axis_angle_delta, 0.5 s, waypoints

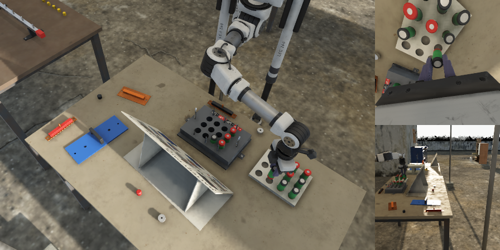R 756 295 901, 1 0 -100, 87 50 1, 25. Base. Camera 1340 180 1839, -54 -22 -81, -42 91 3

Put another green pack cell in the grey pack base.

position: -3.1 -8.6 8.3; rotation: -0.34 0.86 -0.39 0.1; gripper: 0.0
base: 0.0 0.0 0.0
